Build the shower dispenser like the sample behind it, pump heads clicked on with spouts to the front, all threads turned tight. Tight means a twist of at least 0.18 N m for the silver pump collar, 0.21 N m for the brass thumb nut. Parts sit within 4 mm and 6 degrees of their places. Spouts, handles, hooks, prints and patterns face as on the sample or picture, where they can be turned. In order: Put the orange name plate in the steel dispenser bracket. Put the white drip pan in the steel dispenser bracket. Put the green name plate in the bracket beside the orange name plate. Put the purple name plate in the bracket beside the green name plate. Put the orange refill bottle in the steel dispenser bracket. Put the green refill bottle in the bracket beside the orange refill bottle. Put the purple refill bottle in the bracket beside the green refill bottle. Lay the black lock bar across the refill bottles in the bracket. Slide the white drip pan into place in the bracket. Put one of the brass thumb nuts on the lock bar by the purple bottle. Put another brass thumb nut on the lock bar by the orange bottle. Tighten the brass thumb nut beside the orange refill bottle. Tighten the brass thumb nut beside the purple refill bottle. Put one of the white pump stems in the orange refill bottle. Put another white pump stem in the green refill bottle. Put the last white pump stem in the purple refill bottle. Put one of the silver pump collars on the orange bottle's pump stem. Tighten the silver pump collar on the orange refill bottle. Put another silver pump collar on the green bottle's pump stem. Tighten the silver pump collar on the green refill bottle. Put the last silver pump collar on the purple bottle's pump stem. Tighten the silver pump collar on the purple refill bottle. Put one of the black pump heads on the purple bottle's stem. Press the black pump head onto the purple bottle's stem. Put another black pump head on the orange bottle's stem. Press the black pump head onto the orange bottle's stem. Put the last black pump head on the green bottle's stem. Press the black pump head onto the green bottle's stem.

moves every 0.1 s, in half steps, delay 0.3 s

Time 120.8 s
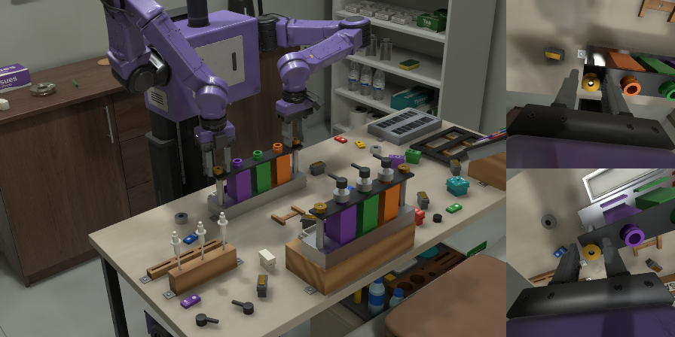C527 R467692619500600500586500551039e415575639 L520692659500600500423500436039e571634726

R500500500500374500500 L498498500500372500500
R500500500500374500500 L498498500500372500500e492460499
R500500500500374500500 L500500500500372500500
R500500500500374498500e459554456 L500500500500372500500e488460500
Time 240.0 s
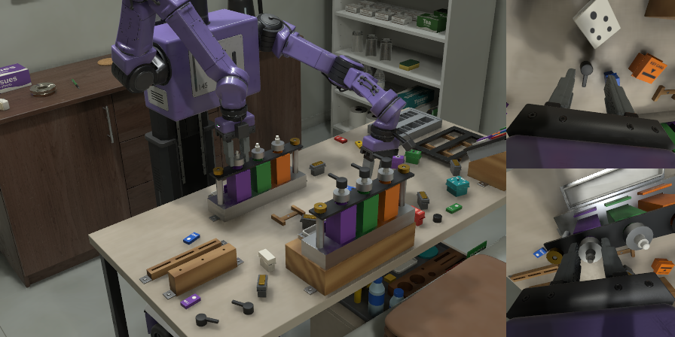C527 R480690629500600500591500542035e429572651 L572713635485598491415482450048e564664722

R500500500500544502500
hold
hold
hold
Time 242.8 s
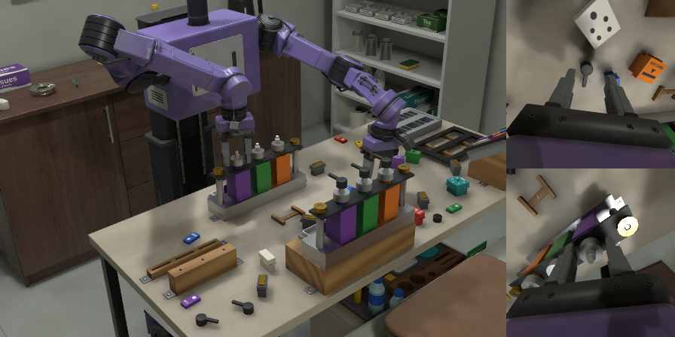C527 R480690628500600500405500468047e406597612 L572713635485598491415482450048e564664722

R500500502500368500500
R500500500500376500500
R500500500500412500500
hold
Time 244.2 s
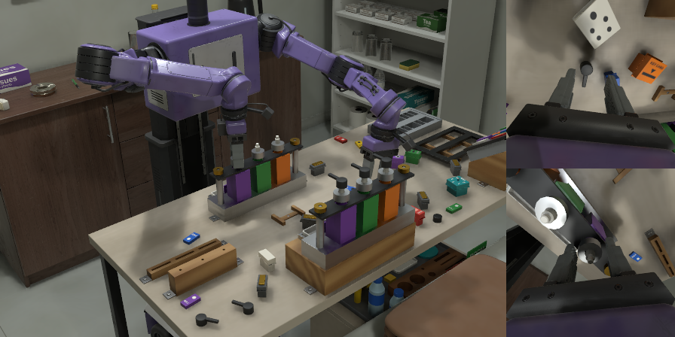C527 R480690628500600500508500400039e403610606 L572713635485598491415482450048e564664722

R500500500500632500500e512458523
R500500500500632500500
R500500500500632500500
R500500500500632500500e516452533
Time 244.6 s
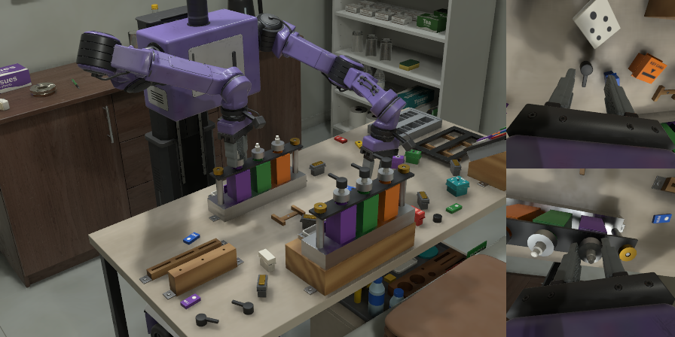C527 R479690629500600500438500422035e405603609 L572713635485598491415482450048e564664722

R500500500498632500500
R500500500498632500500
R500500500498632500500e527448543
R500500500500632500500
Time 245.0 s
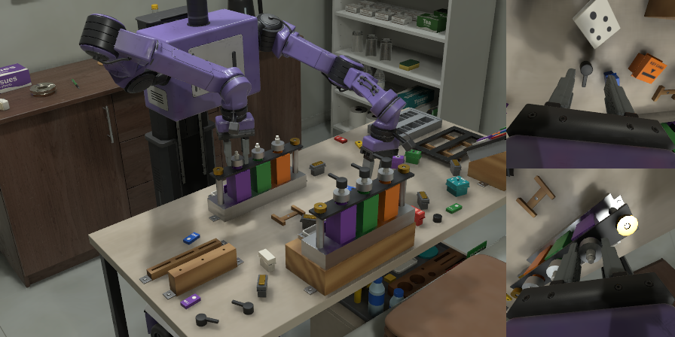C527 R479691629500600501400500490035e407595614 L572713635485598491415482450048e564664722

R500500500500632500500
R500500498500632500500
R500498500498632502500e537456564
R500498500498632502500
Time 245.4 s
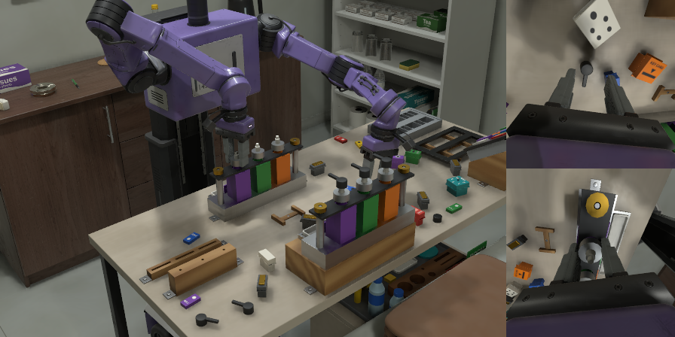C527 R479691629500600500424500565035e412587621 L572713635485598491415482450048e564664722

R500500500498632502500
R500500498500630500500
R500500498500630500500
R500500500498630502500
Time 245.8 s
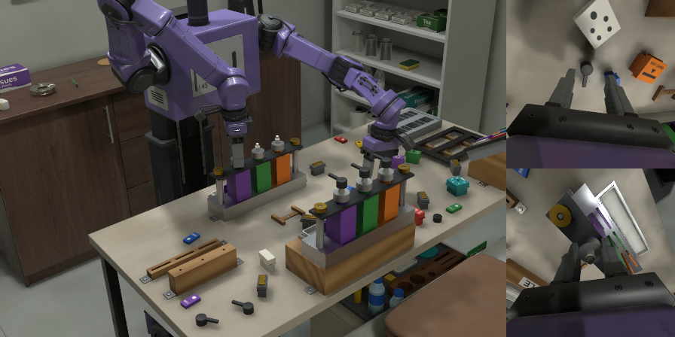C527 R480691629500600500494500600035e418579632 L572714635485598491415482450048e564664722

R500500500498632502500e541482566
R500500500498632502500
R498500500500632500500
R498500500500630500500
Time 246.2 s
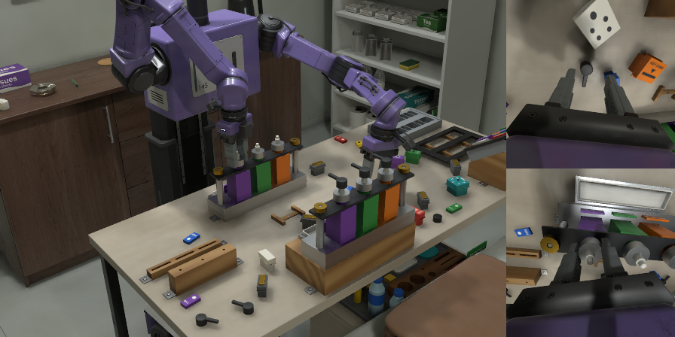C527 R480691629500600501567499574035e426573644 L572713635485598491415482450048e564664722

R498500500498624502500
R500500500498586502500
R500498500498544502500
R498498500500512500500
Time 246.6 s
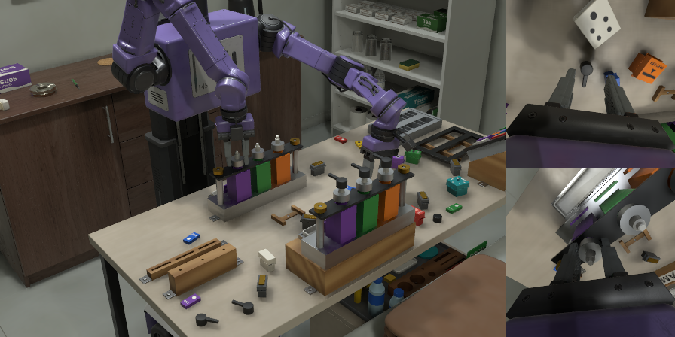C527 R480691629500600501600500503035e432572654 L572713635485598491415482450048e564664722

hold
hold
hold
R500498500500514502500
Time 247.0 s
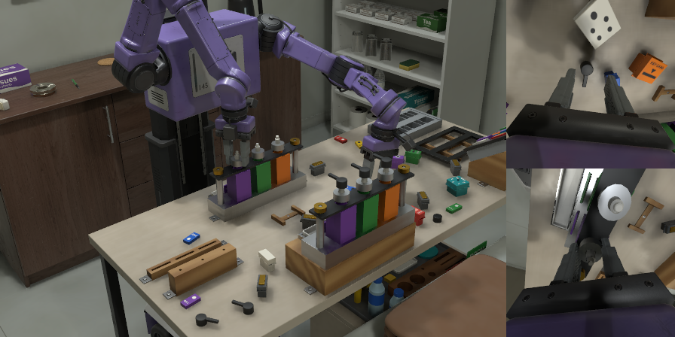C527 R480691629500600500594500465035e436572660 L572713635485598491415482450048e564664722

R500500500500524502500
R500500500500524502500
hold
R500498500500506500500
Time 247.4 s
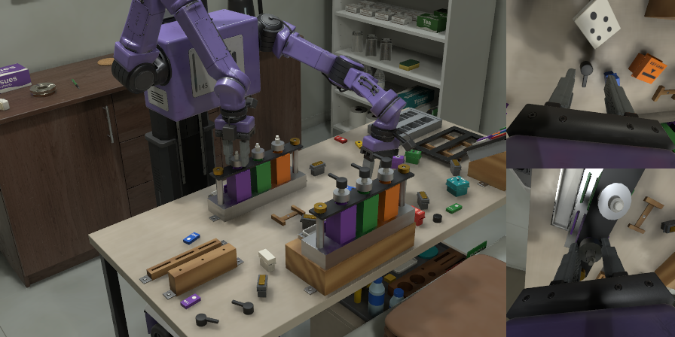C527 R480691629500600500593500464035e436572660 L572713635485598491415482450048e564664722

hold
hold
hold
hold
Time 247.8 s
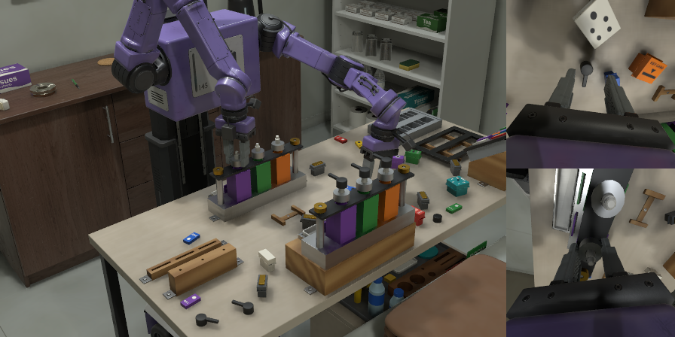C527 R480691629500600500589500455035e437572662 L572713635485598491415482450048e564664722

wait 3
R500498500500512500500
R500498500500520500500
R500498500500518500500
R500498500500510500500
hold
hold
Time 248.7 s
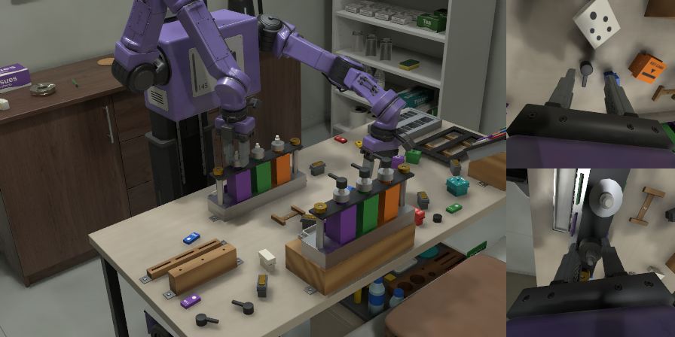C527 R480691629500600500587500450035e437572662 L572713635485598491415482450048e564664722

L500522502500500500492
L500544502
L500560502
L500556500
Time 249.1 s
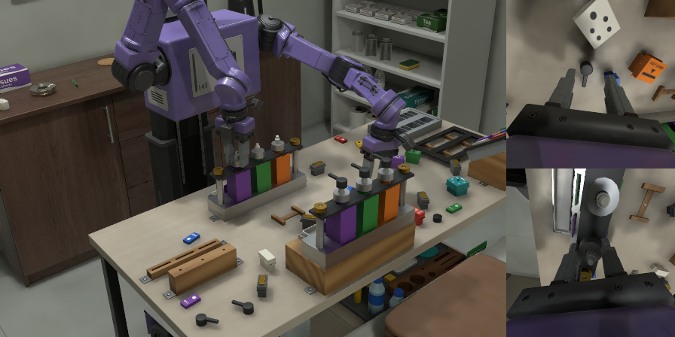C527 R480691629500600500585500447034e438572663 L572713635485598491415482450048e564664722

L498538500
hold
hold
L500500500
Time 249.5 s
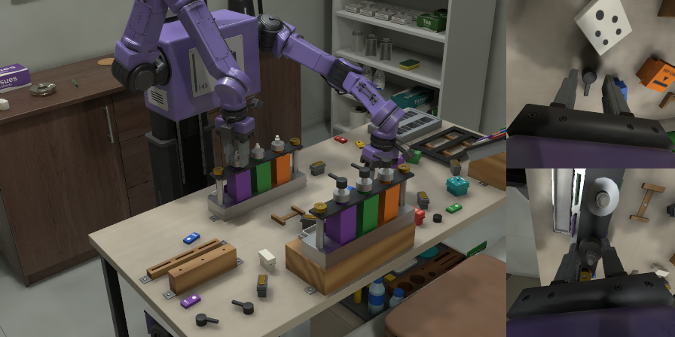C527 R480691629500600500585500447034e438572663 L572722635485598491415482450040e563666722

hold
L500500500500500500460
hold
hold
hold
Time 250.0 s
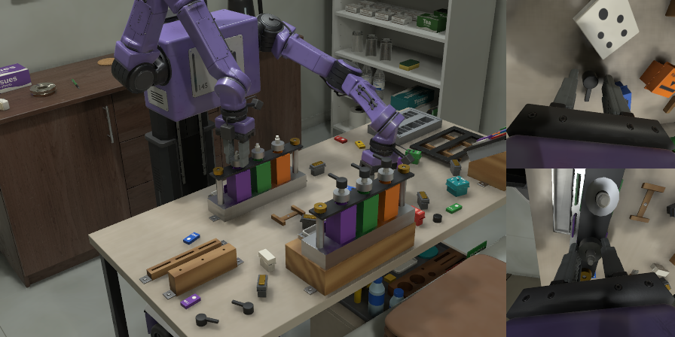C527 R480691629500600500585500447034e438572663 L572724635485598491415482450040e562667722

hold
hold
R500498500500502500516
hold
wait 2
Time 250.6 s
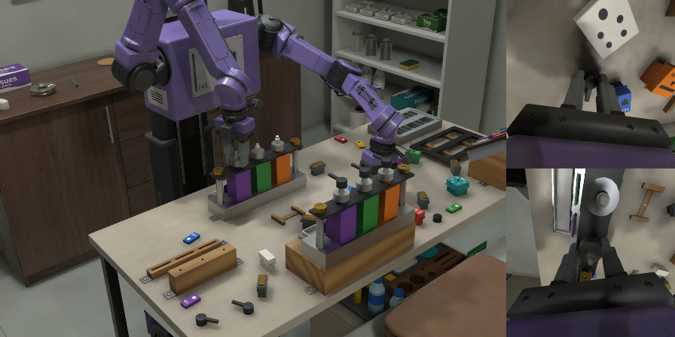C527 R480691629500600500585500447034e438572663 L572724635485598491415482450023e562667721

R500490500 L500488500e498502500
R500472500 L498466500e504492503
R500452500 L486434500e511480508
R496440501500498500500e439480491 L466404498500498498500e517470505
R485438491500490500500e406482447 L438388497e516464501
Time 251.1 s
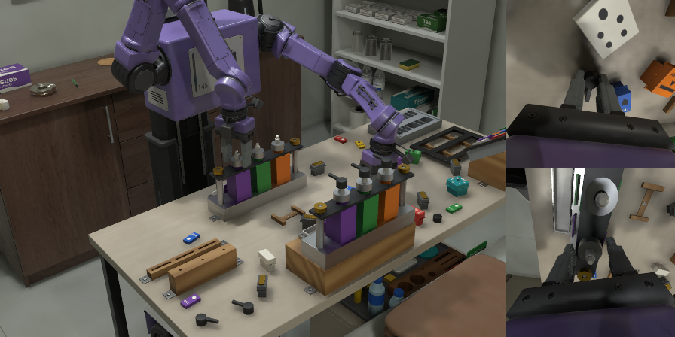C527 R480690628500600500584500446050e437572663 L572724635485598491415482450023e562667721

R466442472500478500500e375492403 L414388495502496498500e513460494
R443454445500462500500e355512381 L392396491502496498500e508458487
R424464425500448500500e335540367 L378406490502496498500e502458478
R410476413500436500500e319578362 L372416491502496498500e495458469
